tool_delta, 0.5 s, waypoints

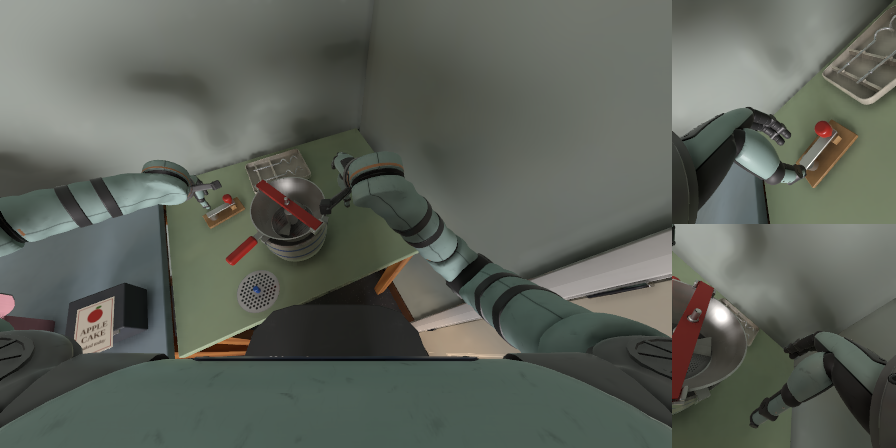R 13 404 333, -6 98 20, -26 -20 94, 81, tips 13 -10 103, 18 89 104, 3 90 105. L -373 524 375, 1 100 -1, 51 -1 -86, 40, tips 12 -13 104, 20 -66 105, 5 -65 105. Base. Camera 638, 0 87 49, 100 0 0

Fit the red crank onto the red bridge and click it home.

R500500500t500500500 L482482534501500484499t500500500i500500500m500500500 B500500500
